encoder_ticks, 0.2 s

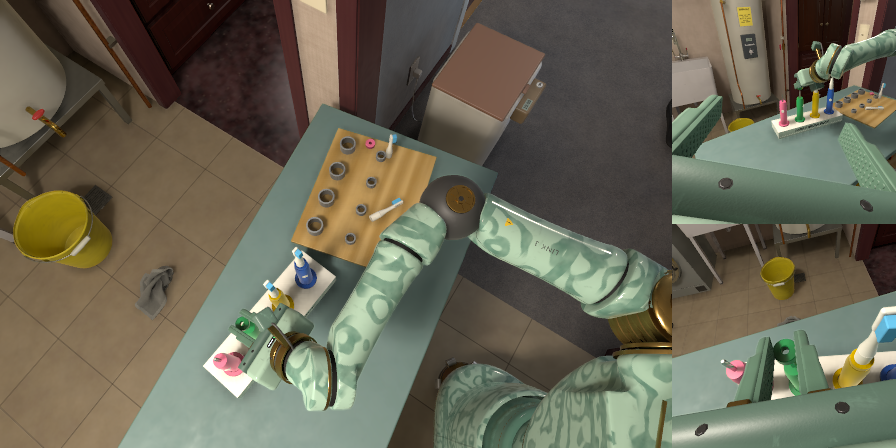R joints 106 27 -99 92 73 -104 -53, 672 -179 1054, 75 -34 -57, -42 -91 -1, 20. L joints 15 62 24 136 -89 53 -42, 427 233 1208, 60 -79 -7, -78 -57 -28, 110. Torso joints 291. Base. Camera 487 -94 1781, 7 -35 -93, -99 -11 -3
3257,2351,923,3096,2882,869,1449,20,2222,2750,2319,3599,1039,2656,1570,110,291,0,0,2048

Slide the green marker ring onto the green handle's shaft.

3256,2351,922,3096,2882,868,1451,0,2222,2750,2319,3599,1039,2656,1570,110,291,0,0,2048
